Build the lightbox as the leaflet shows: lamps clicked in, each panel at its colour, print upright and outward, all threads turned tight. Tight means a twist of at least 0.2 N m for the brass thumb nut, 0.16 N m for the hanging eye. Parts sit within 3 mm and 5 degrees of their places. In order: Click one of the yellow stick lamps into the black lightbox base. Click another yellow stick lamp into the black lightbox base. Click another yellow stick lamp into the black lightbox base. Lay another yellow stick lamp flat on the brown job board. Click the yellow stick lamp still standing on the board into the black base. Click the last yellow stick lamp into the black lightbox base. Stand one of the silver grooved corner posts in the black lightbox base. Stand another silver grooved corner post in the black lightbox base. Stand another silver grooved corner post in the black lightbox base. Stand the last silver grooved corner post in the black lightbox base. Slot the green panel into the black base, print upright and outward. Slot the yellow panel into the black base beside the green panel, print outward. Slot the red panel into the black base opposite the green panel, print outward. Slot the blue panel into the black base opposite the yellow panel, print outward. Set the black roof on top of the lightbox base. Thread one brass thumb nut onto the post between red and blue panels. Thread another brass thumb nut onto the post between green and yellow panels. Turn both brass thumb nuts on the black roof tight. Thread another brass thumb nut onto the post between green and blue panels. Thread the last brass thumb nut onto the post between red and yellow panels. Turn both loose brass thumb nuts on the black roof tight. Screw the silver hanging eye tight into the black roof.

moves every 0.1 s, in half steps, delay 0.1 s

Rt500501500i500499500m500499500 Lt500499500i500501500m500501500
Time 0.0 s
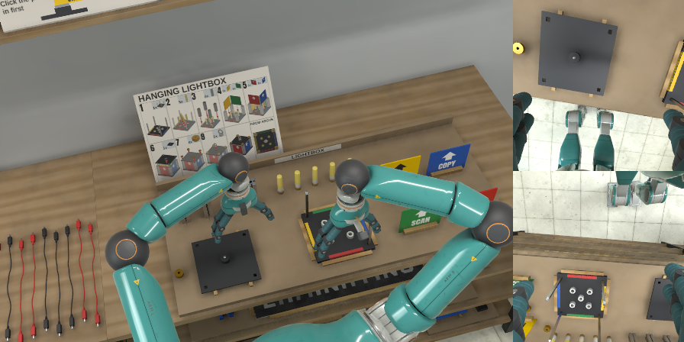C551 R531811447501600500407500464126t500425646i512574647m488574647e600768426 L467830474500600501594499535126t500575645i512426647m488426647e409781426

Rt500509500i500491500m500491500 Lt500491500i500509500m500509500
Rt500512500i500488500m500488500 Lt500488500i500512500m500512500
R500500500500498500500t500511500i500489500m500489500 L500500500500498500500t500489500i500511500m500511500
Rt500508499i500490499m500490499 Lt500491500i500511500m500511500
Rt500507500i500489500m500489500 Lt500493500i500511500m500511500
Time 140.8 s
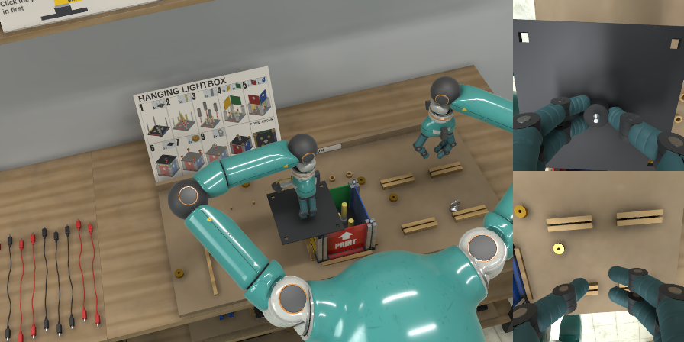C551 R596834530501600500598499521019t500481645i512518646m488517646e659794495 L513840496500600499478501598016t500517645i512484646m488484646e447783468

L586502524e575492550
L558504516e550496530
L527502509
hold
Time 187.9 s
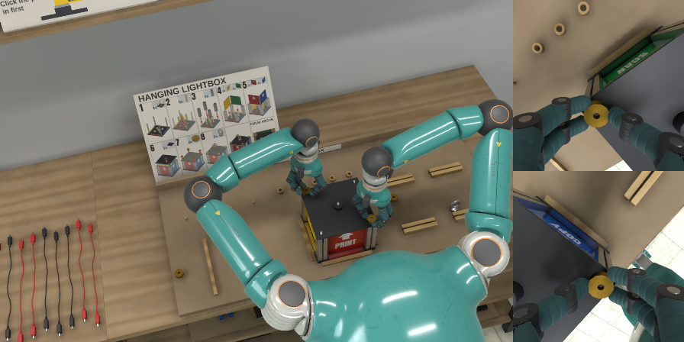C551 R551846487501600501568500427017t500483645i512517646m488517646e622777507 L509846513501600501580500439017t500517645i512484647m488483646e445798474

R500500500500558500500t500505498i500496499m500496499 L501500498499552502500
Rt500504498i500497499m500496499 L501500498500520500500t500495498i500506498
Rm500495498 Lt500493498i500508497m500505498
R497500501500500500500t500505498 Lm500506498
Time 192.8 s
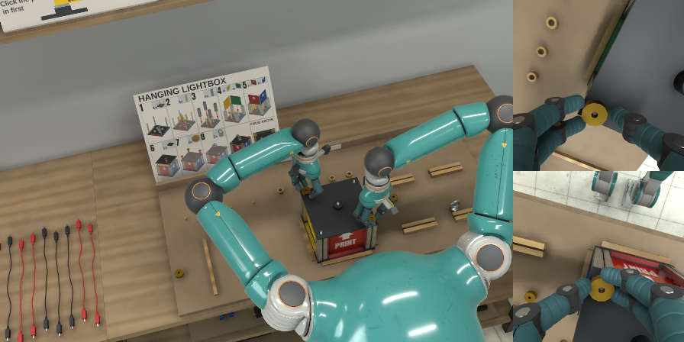C551 R553847486501600500415501448012t500485644i512510645m488518646e622768500 L509846512500600501565500424025t500521645i512478647m488480646e445799475

hold
L499502502500500500500m500503499
hold
Lt500497501i500505500m500499501
Li500506500m500498501
Lt500496501
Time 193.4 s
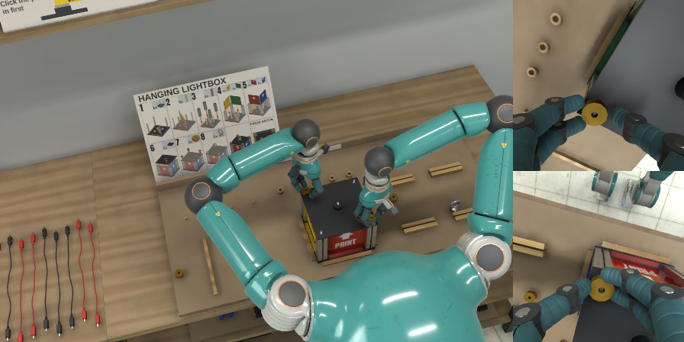C551 R553847486501600500415502448012t500485644i512510645m488518646e622768500 L509846512500600501566500425024t500520645i512478647m488480646e445799475

Lt500495500i500501499
Lt500494500
L499500502501504498500t500499499i500503499
L497502505501512498500t500491496i500511497m500507498e499494497
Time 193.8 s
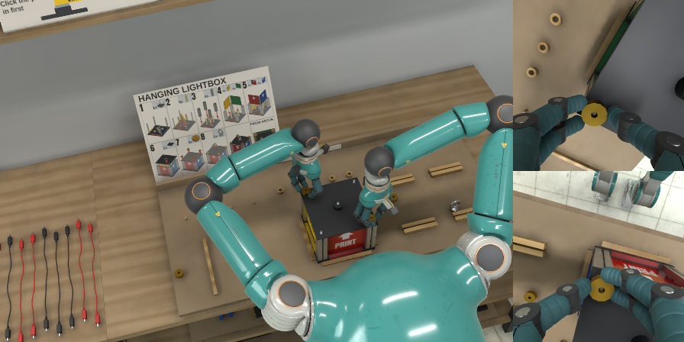C551 R553847486501600500415501448012t500485644i512510645m488518646e622768500 L510846512500600501565500424019t500516646i512480647m488478647e445799475

L497502505500524500500t500483491i500518494m500515495
L498500503500536500500
L497500501500542500500t500480490i500516494m500513496
L497500501500544500500t500477489i500518493m500514495
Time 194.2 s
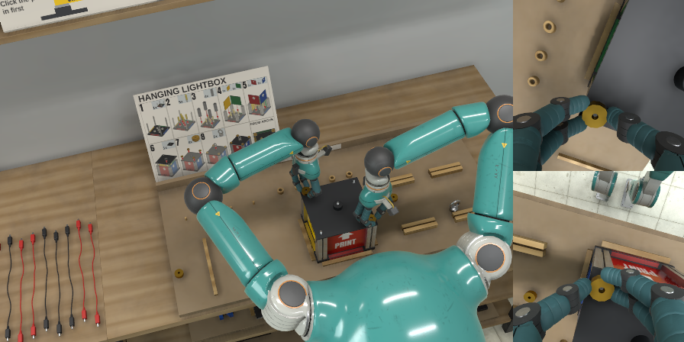C551 R552847486501600500415501448012t500485644i512510645m488518646e622768500 L510846513501600501549500413016t500516645i512483646m488482646e445800475

L496500502500546500500t500475487i500519492m500515494
L496500502500546500500m500516494
Ri500492497m500475489 L496500502500544500500
L498500503500544500500m500514495
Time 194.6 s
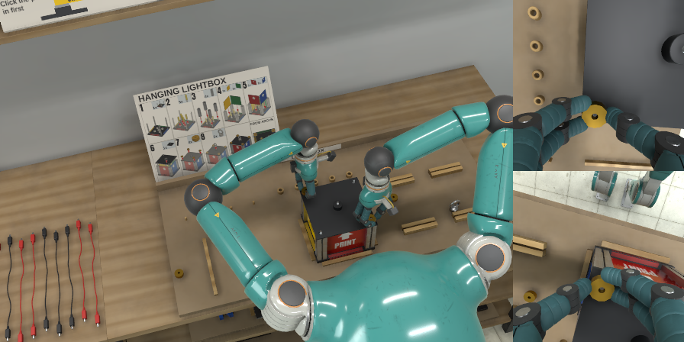C551 R552846486501600500415501448012t500485644i512510645m488518646e622768500 L509846513501600501518501402013t500514645i512484646m488484645e445801475

L499500502500542500500
L501500503500536500500
L502500504500522500500i500521492
L502500504
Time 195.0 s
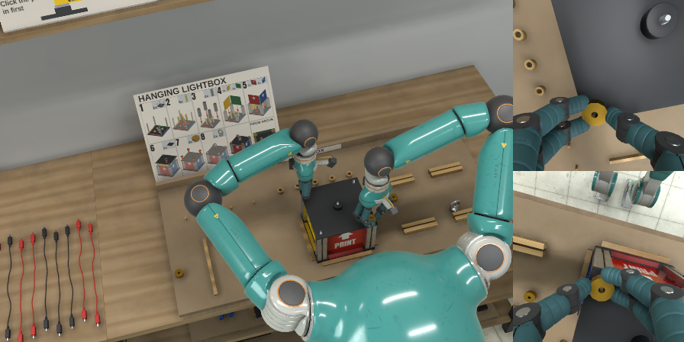C551 R552846486501600500415502448012t500485644i512510645m488518646e622768500 L508846513500600501492501400014t500514645i512483646m488485645e445803476

hold
hold
L502500504500520500500e500498500
L502500504500534500500
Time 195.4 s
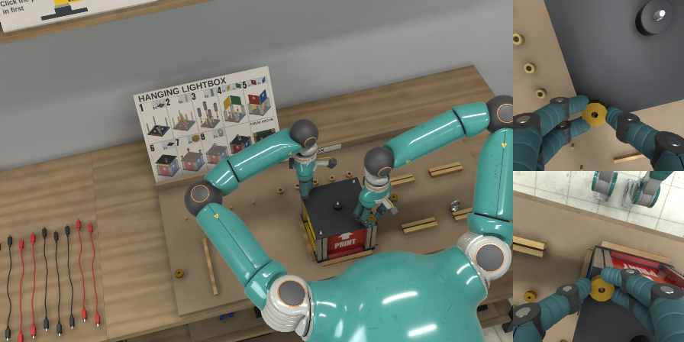C551 R552846486501600500415501448012t500485644i512511645m488518646e622768500 L508846513500600501486501401014t500514645i512483647m488485645e445802476

L502500504501538498500
L502500504501534498500
L502500504500522500500
L505500503500510500500t500476488i500523491m500510496
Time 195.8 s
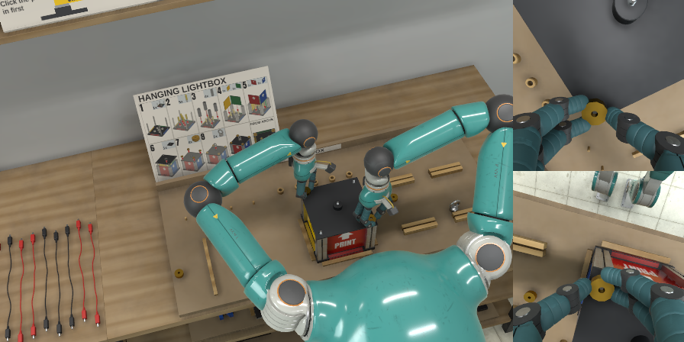C551 R552846486502600500415502448012t500485644i512510645m488518646e622768501 L508846513500600501466501406014t500515645i512482647m488486645e444803476

hold
hold
L506500501501498498500t500488495i500512496m500505498
L506498501501492498500t500500499i500501500m500501500
